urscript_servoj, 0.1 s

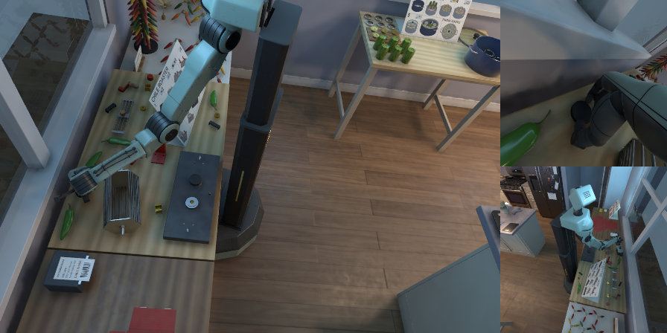R joints -61 34 54 -36 -97 103, 470 451 5, 0 0 -100, 72 -69 0, 28, tips 22 23 131, 22 87 131, 8 53 81, -13 48 72. Torso joints 689. Base. Camera -212 1036 1352, 4 -58 -81, -95 -28 15
servoj([-1.0662, 0.5901, 0.9372, -0.6230, -1.6916, 1.8060])
rq_move(193)
set_thumb([0.022, 0.023, 0.131])
set_index([0.022, 0.087, 0.131])
set_middle([0.008, 0.053, 0.081])
set_ring([-0.013, 0.048, 0.072])
set_torso([0.689])
set_base([0.000, 0.000, 0.0000])

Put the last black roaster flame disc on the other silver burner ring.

servoj([-1.0660, 0.5907, 0.9354, -0.6224, -1.6906, 1.8066])
rq_move(225)
set_thumb([0.023, 0.037, 0.125])
set_index([0.024, 0.074, 0.126])
set_middle([0.008, 0.053, 0.078])
set_ring([-0.013, 0.049, 0.070])
set_base([0.000, 0.000, -0.0005])
